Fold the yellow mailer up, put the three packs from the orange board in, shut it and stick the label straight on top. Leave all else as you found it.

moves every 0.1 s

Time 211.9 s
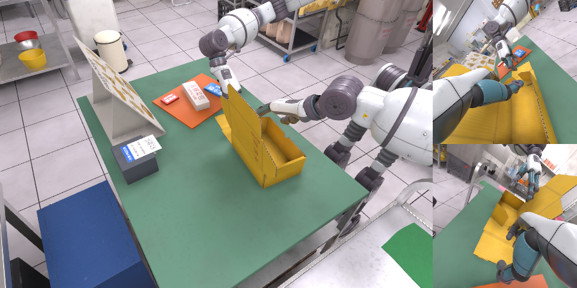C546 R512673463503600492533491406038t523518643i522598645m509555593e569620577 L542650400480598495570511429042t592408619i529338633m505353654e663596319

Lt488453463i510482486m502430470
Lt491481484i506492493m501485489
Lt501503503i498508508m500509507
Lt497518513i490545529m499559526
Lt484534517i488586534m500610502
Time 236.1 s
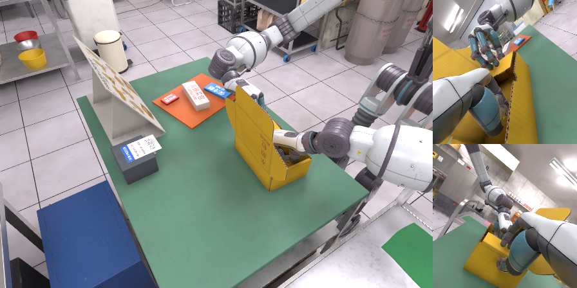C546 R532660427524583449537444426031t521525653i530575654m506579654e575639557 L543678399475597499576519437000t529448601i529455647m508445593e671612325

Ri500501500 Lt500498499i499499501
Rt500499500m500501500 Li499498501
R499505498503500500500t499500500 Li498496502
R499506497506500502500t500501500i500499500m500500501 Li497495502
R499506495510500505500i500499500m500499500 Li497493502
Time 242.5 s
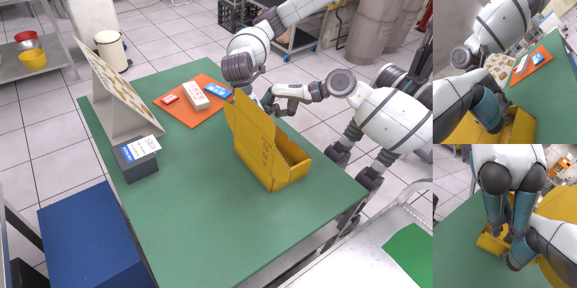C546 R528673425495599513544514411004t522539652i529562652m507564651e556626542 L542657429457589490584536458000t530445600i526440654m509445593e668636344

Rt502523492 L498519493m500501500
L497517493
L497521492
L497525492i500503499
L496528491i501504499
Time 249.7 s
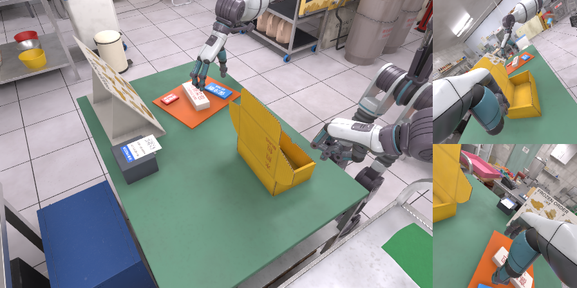C546 R492649479501600498425499434099t521498654i530618655m506617655e573605594 L569639369477597510574524437000t530446600i526441653m509446593e705588310

R467505524501520500500
R468512523502519500500
R471522521502517501500
R480528514501512501500
R491529506
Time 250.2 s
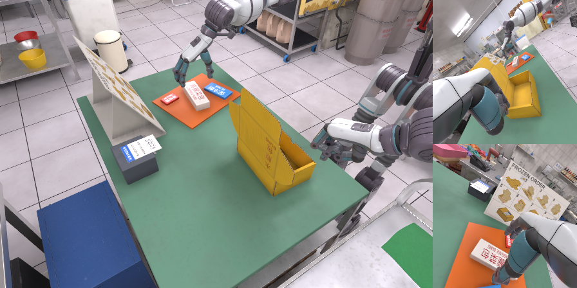C546 R477657491501600499408500460099t521498654i530618655m506617655e573610591 L569639369477597510574524437000t530446600i526441653m509446593e705588310

R498519501
hold
hold
hold
hold
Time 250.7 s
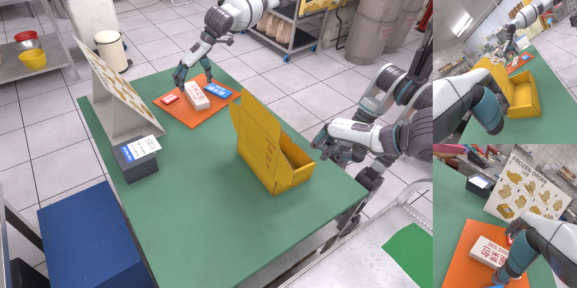C546 R477661491500600499408500461099t521498654i530618655m506617655e574612590 L569639369477597510574524437000t530446600i526441653m509446593e705588310

hold
R500499500500501500500 L500499500
R499498500 L499498500
hold
hold
hold
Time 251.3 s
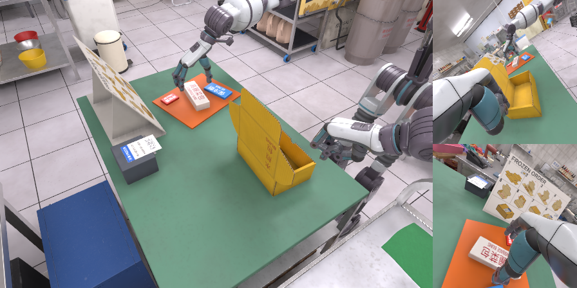C546 R477661491500600499408500462099t521498654i530618655m506617655e574612590 L569638369477597510574524437000t530446600i526441653m509446593e705588310

hold
R499510501500499500500t500501500i500499500m500497500
R497520502t500505500i500495500m500494500
R497525502500499500500t500508500i500492500m500491500
R497522502t500510500i500490500m500495500
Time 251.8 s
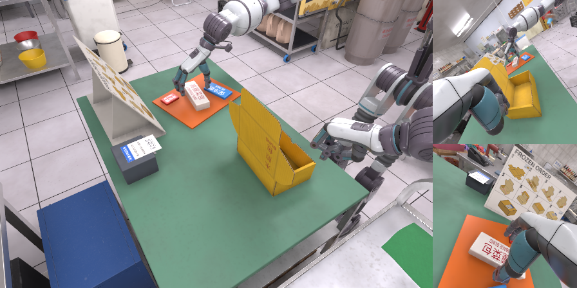C546 R476668491500600499408500460086t521504654i530611655m506610655e575614589 L569638369477597510574524437000t530446600i526441653m509446593e705588310

R499519500t500503500i500497500m500495500
R500517500t500502500i500497500
R501510500500500500500t500502500i500498500
R500504500
Rt500498500i500502500
Rt500505500i500497500m500497499
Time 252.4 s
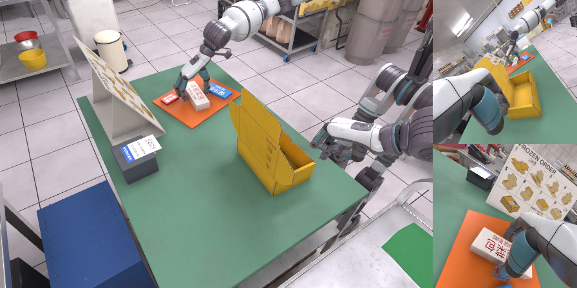C546 R475674491500600500408500460079t521508654i530608655m506607655e576617588 L569638369477597510574524437000t530446600i526441653m509446593e705588310

Rt500500499i500500499m500498500
Rt500503500i500496500m500495500
Rt500504500i500494500m500493500
Rt500509500i500491500m500490500
Rt500510500i500489500m500489500
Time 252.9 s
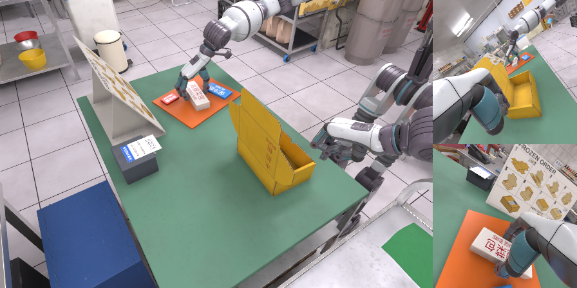C546 R475674491500600500408500460062t521516653i529598655m506597655e576617588 L569638369477597510574524437000t530446600i526441653m509446593e705588310

Rt500510500i500489500m500490500
Rt500497500i500495500m499500500
Rt500503499m500498499
Rt501511499i500495499m500497499
Rt501519497i500491498m500494498
hold
Rt501520497i500488498m500492498
hold
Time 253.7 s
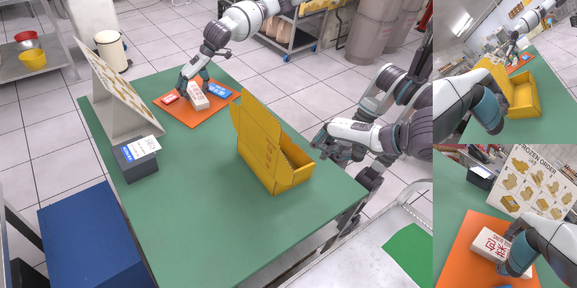C546 R475674492500600500408500460055t522518653i530593654m506594654e576617588 L568638369477597510574524437000t530446600i526441653m509446593e705588310

hold
Rt501519498
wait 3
R501498500
R501488500
R500476500
R500460500
R503452498
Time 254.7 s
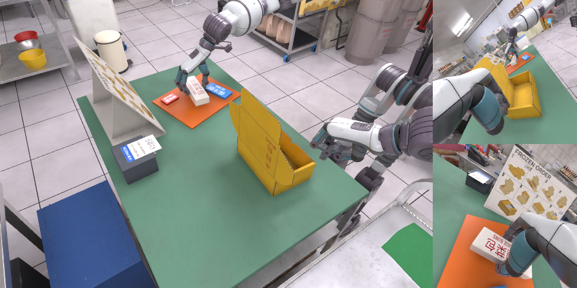C546 R476665492500600500408500460055t522518653i530593655m506593654e575613590 L568638369477597510574524437000t530446600i526441653m509446593e705588310

R513452490
R527463481500499501500
R538479473499499502500
R543490469499499502500 L501500500
R545497468499499502500
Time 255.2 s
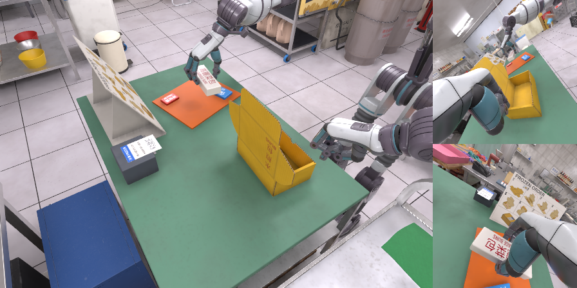C546 R489649481497600499409497459055t522518653i530593655m506593654e574612591 L569638369477597510574524437000t530446600i526441653m509446593e705588310

R545499468499499502500t500519497e504515491
R545499467498500502500e504517488
R545498467498500502500
R545499467499499502500
R545499467499499502500
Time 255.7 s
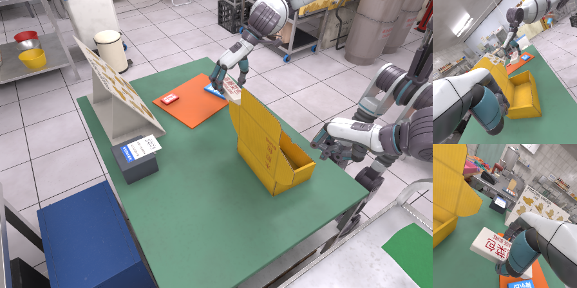C546 R512649463492600496409491459055t521518653i530593655m506593654e577622584 L569638369477597510574524437000t530446600i526441653m509446593e705588310

R545498467499499502500
R544499467499499502500
R542500464499499502500
R539500461499499502500e501528461
R533500456499499502500e500527454 L500500500e499497498
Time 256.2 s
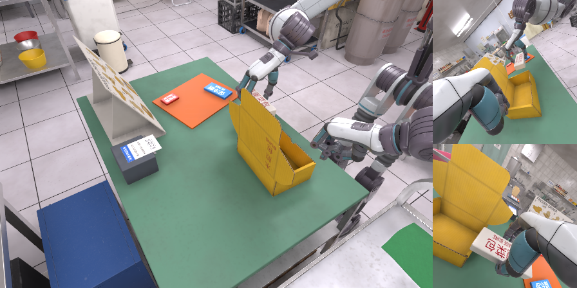C546 R534649444488599494410486458055t521518653i530593655m506593654e579636567 L569638369477597510574524437000t530446600i526441653m509446593e705588310

R526500452498499502500e500526449
R522501449498499503500e501523446
R520502449499499503500e502520446
R519501449499499503500e502517447
R518501450498499503500e503513450
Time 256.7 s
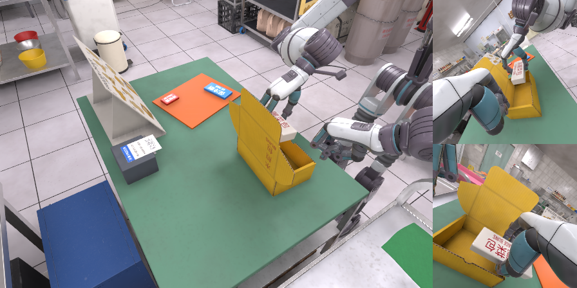C546 R545649417483598491412481457055t521518653i530593655m506593654e578648539 L569638369477597510574524437000t530446600i526441653m509446593e705587310

R516502459e504510460
R512500470499499502500e504506470
R506500484499500501500e502503485
R502500495
hold
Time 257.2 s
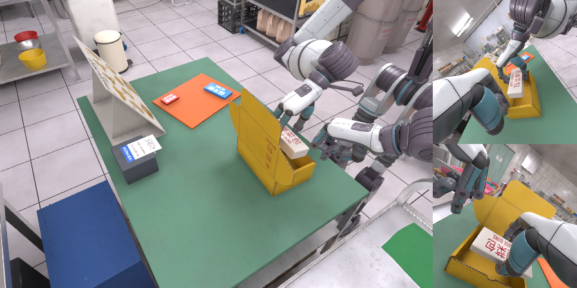C546 R549650403480598490413478457055t521518653i530593655m506593654e579651525 L569639369477597510574524437000t530446600i526441653m509446593e705587310

hold
hold
hold
R495508496501500498500
R490517493502499496500
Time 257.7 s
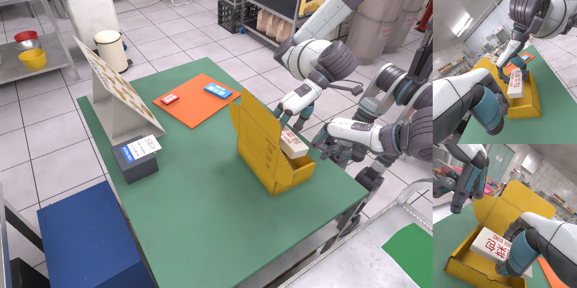C546 R549651403481598490412479457055t521518653i530593655m506593654e579651525 L569638369477597510574524437000t530446600i526441653m509446593e705587310

R487524491503499495500
R488526491503500494500
R492527493503500493500
R496526496503500493500e501501497
R498525499504500493500
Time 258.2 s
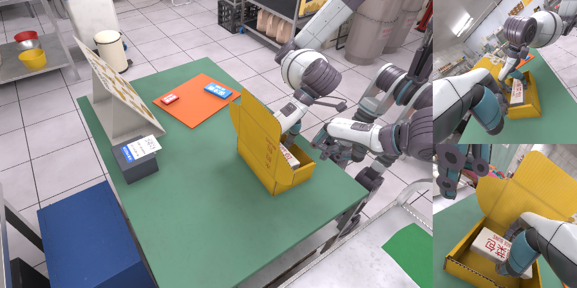C546 R544665399493600496411492455055t521518653i530593655m506593654e580652523 L569638369477597510574524437000t530446600i526441653m509446593e705587310

R498524500504500493500
R499521500502500495500
R500515500501500498500
R500508500
hold
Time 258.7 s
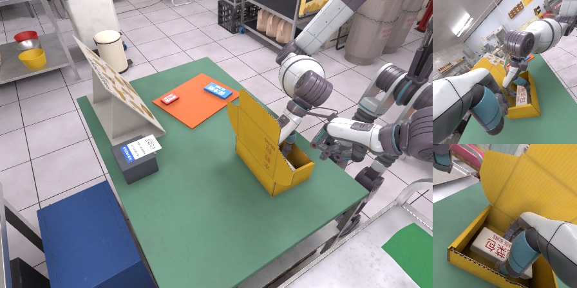C546 R544675400500600500411500455055t521518653i530593655m506593654e582653522 L569638369477597510574524437000t530446600i526441653m509446593e705587310

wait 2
Rt500510499i500494499m500496499
Rt501500500i500499500m500499500
Rt500499500i500501500m500501500
hold
Rt499500500i500501500m500502500
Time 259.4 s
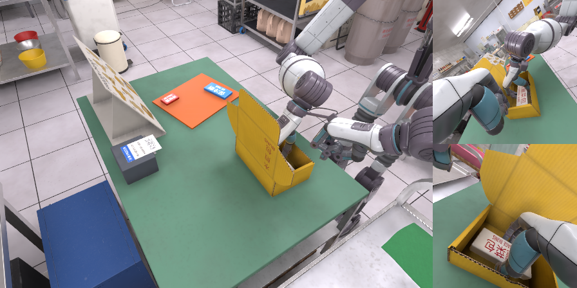C546 R544675400500600500411500455058t521515653i530594655m506594655e582653522 L569638369477597510574524437000t530446600i526441653m509446593e705587310

Ri500501500
R500500500t500496500i500506500m500506500
Rt500493500i500511500m500511500
Rt500491500i500512500m500516499
Rt500488500i500511500m500520499
Rt501486499i500508500m500519498
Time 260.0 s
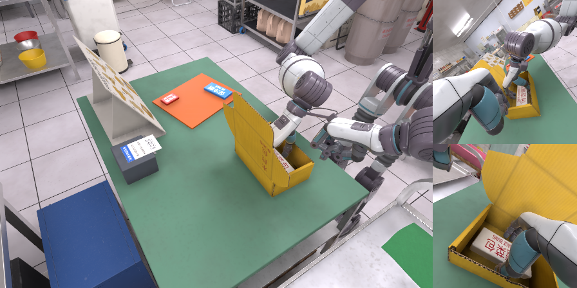C546 R544675400500600500411500455079t520510654i530609655m506610654e582653522 L569638369477597510574524437000t530446600i526441653m509446593e705587310

Rt501486499m500515499
Rt502486498m500512498
Rt502486498
Rt502485498m500508498
Rt502483498
R501493500499500501500t502482497m499508498
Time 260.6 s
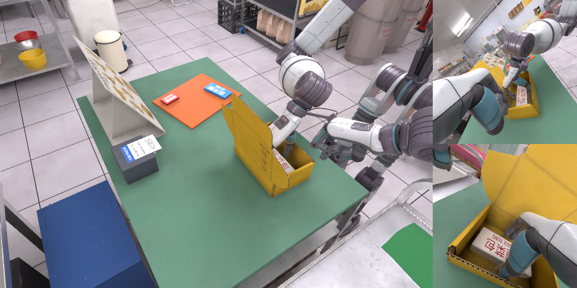C546 R544675400500600500411500455085t521507654i530612655m507614654e582653522 L569638369477597510574524437000t530446600i526441653m509446593e705587310

R501482501498500504500t501492499m499503500
R502472502496500507500t501501500i500496500m499499500
R503466503495500509500t500513500i500492500m500496500e493495505
R506461506496500509500t500522500i500487500m500492500
R512458510496500508500t499496499i500504500m500499500
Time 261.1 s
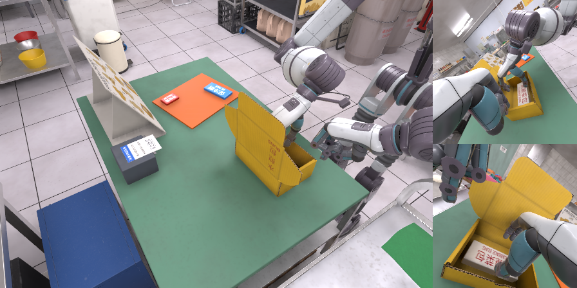C546 R545658401486599493412484456067t522518654i530602655m506609654e580651524 L569638369477597510574524437000t530446600i526441653m509446593e705587309

R511464521497498505500
R502476536500496502500m500504500e492490535
R490486547501495500500e489484550
R484493552502495498500e491479559
R481498553502494497500e493476562
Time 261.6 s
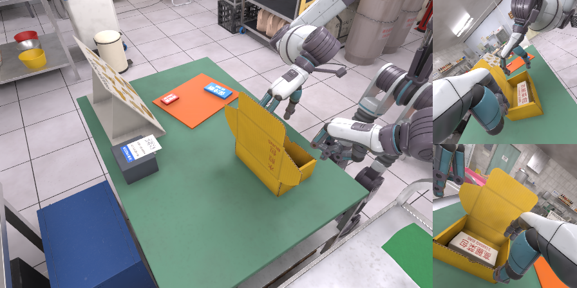C546 R545649419484598491415482450088t521504653i530612655m506612654e577646544 L569639369477597511574524437000t530446600i526441653m509446593e705587310

R481497552502494498500e494471563
R481499551503494498500e497468563
R479497549502494498500e498462561
R476499549502494497500
R474503548502495497500
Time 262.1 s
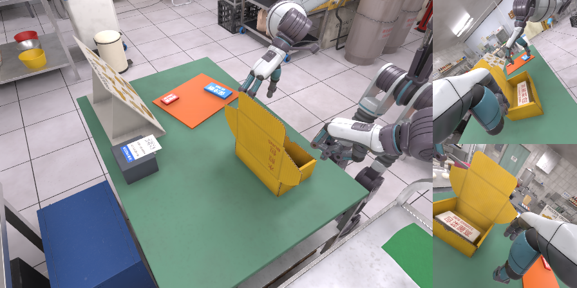C546 R534648449489599493421488440088t521504653i530612655m506612654e576628577 L569639369477597511574524437000t530446600i526441653m509446593e705587310

R471503546502495497500
R470504545502494497500
R469504545502494497500
R469504545502495498500
R469504545502495498500e502442535
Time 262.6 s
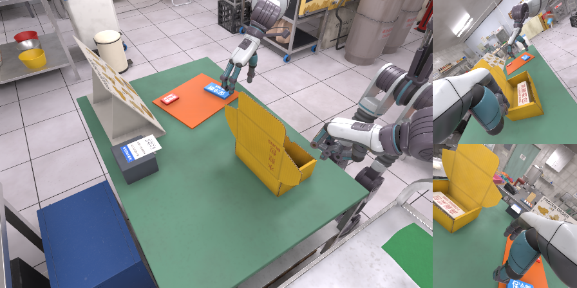C546 R519650473494600496427493432088t521504653i530612655m506612654e578602601 L569638369477597510574524437000t530446600i526441653m509446593e705587310

R470504545502495497500
R469504545502495497500
R470507544502494497500
R472512542501495498500
R475522537501496498500
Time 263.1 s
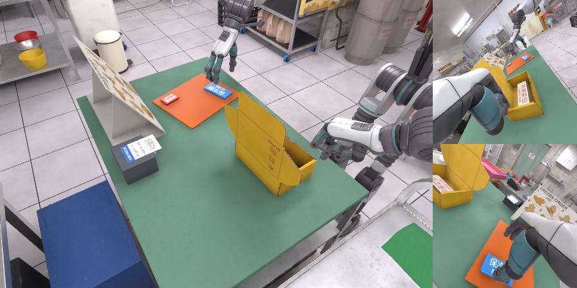C546 R504654497499600499434498425088t521504653i530612655m506612654e579574612 L569638369477597510574524437000t530446600i526441653m509446593e705587310

R482530527501497498500
R490531514
R497523504
R500511500
hold
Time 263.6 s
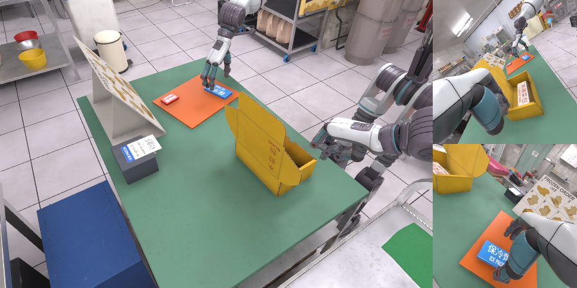C546 R500665502500600499435500424088t521504653i530612655m506612654e580577612 L569638369477597510574524437000t530446600i526441653m509446593e705587310

hold
hold
R500510502t500505500i500497500m500496500
R499518504500501500500t500507500i500496500m500495500
R500522504i500496500m500495500
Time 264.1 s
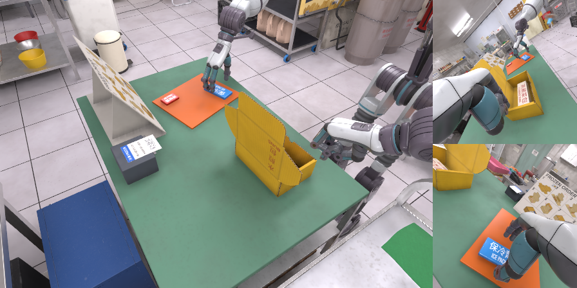C546 R501670503501600499435500424080t521509653i530609655m506608654e580579611 L569639369477597510574524437000t530446600i526441653m509446593e705587310

R499518502t500504500i500496500m500495500
R499516500t501500500i500501500m500500501
R500514499t501507500i500496500m500498500
R500509500t500501500i500499500
Rt500502500i500499500m500499500
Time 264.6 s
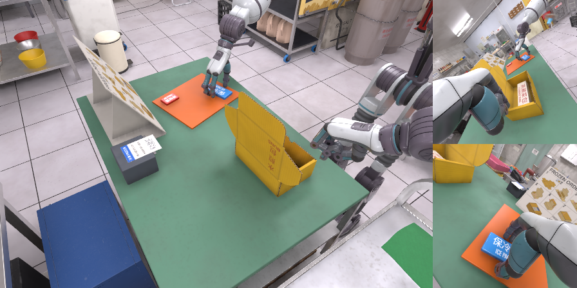C546 R500676503500600499435500424071t522513653i530606655m506605654e581585610 L569638369477597510574524437000t530446600i526441653m509446593e705587310

Rt500498500i500499500m500499500
hold
Rt500501500m500498500
Rt500505500i500496500m500495500
Rt500509500i500493500m500492500
Rt500511500i500490500m500490500
Rt500511500i500489500m500489500
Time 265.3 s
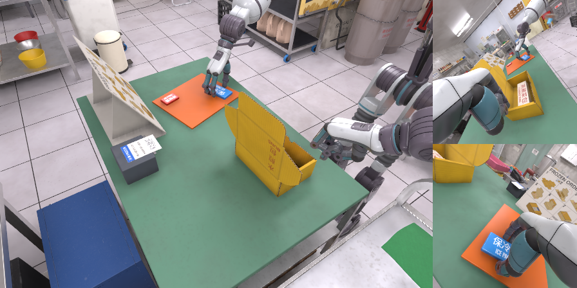C546 R500676503500600499435500424057t522520653i530598655m506597655e581585610 L569638369477597510574524437000t530446600i526441653m509446593e705587310

Rt500499500i500489500m500501500
Rt500502500i500499500m500499500
Rt500510499i500497499m500498499
Rt501519497i500494498m500494498
Ri500491498
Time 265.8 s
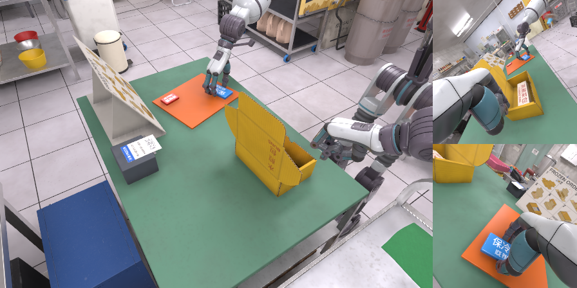C546 R500676503500600499435500424053t522522653i530595654m506596654e581585610 L569638369477597510574524437000t530446600i526441653m509446593e705587310

Rt501518497i500488498m500492498
hold
hold
Rm500492499
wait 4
R500498500
R500489500
R500476500
R500460500
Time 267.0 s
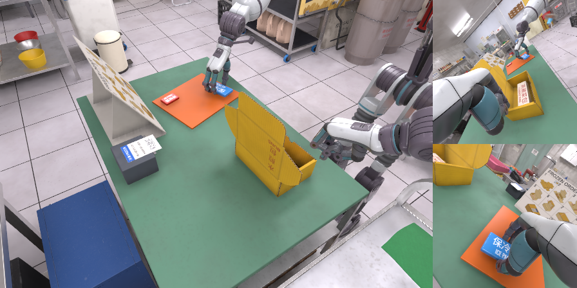C546 R500672503500600499435500424053t522522653i530595654m506595655e580581611 L569638369477597510574524437000t530446600i526441653m509446593e705587310

R502451497
R508452486500501500500
R516462472499503501500
R522477460498504502500
R526489454498504502500
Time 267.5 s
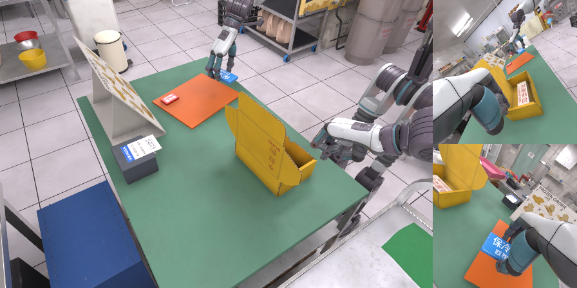C546 R506651493498600498432498427052t522522653i530595654m506595655e579576612 L569638369477597510574524437000t530446600i526441653m509446593e705587310

R527495451498504502500
R528496450497504503500
R528497450497504503500
R529498450498504503500
R528497450498504503500
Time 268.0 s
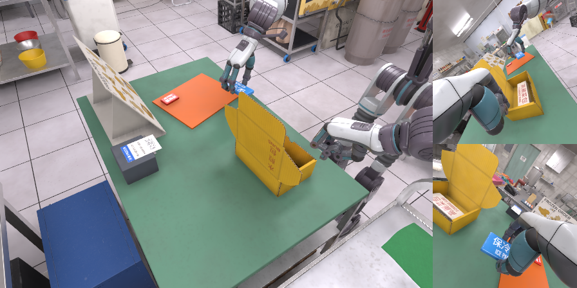C546 R519650466494600494427492432052t522522653i530595654m506595655e577606597 L569638369477597510574524437000t530446600i526441653m509446593e705587310

R528497450498504502500
R528498451498504502500
R527499450498504502500
R526501449498504502500
R525502448499504502500
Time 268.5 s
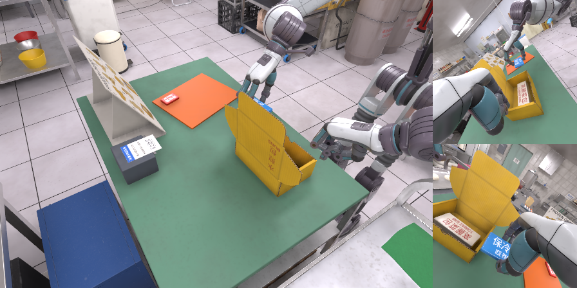C546 R533649439489599491422486438052t522522653i530595654m506595655e575631570 L569638369477597510574524437000t530446600i526441653m509446593e705587310

R524503448499504501500e500533440
R523504448499504501500e501529440
R522505449499504501500e504526440
R522504450499504501500e507522442
R519502458499503501500e506515452
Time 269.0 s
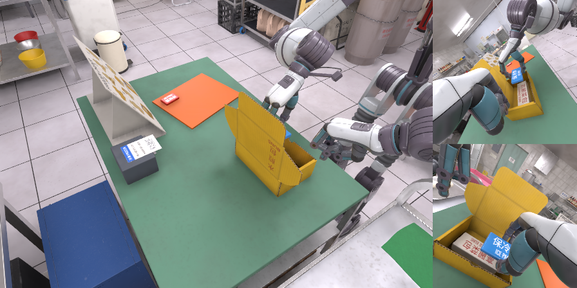C546 R544651412487599491418484445052t522522653i530595654m506595655e576646538 L569638369478597510574524437000t530446600i526441653m509446593e705587310

R515502469499502501500
R508503484
hold
hold
hold
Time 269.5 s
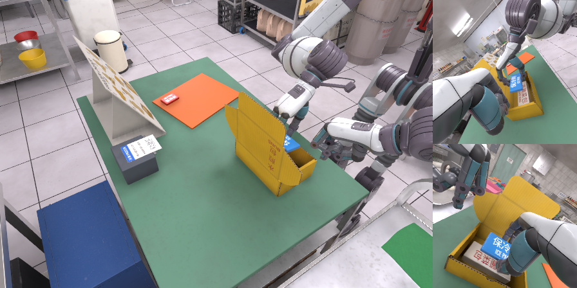C546 R547652403486599490417483446052t522522653i530595654m506595655e577649529 L569638369477597510574524437000t530446600i526441653m509446593e705587310

hold
hold
R496508497502500498500
R492517494503500495500
R490524493504500493500
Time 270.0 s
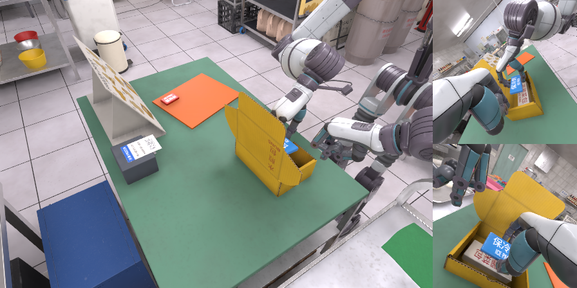C546 R546656402489599492417487446052t522522653i530595654m506595655e577649528 L569638369477597510574524437000t530446600i526441653m509446593e705587310

R492526493505500493500
R495526495505500494500
R498523498504500494500e500500497
R499519500
R499514500
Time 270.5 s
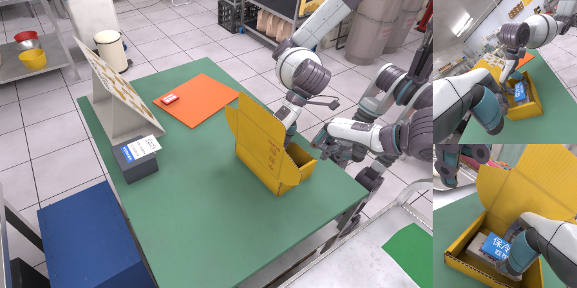C546 R544668401500600500416500446052t522522653i530595654m506595655e578650525 L569638369477597510574524437000t530446600i526441653m509446593e705587310

hold
R500502500
R500501500
hold
Rt500513498i500491499m500494499
Rt500504500i500497500m500498500
R500501500t500499500i500501500m500501500
hold
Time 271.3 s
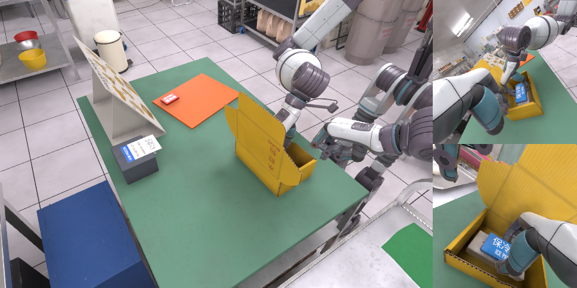C546 R544670401500600499416500446055t522520653i530596655m506596655e578650525 L569638369477597510574524437000t530446600i526441653m509446593e705587310

Ri500501500m500501500
Rt500499500i500501500m500501500
Rt500497500i500503500m500503500
Rt500493500i500507500m500507500
Ri500506500m500508499
Rt500496500i500502500m500507499
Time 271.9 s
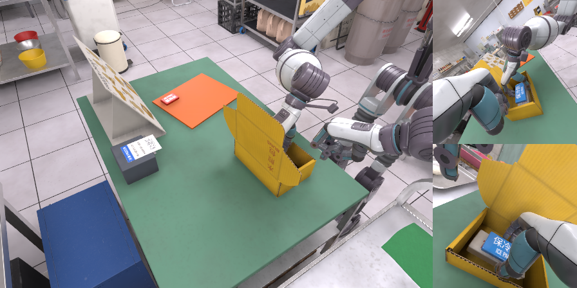C546 R544670401500600499416499446068t521514653i530603655m506603654e579650526 L569638369477597510574524437000t530446600i526441653m509446593e705587310

Rt500499500m500504499
Ri500499500
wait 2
Rm500501500
hold
R500498500m500500501
R501489500499500502500
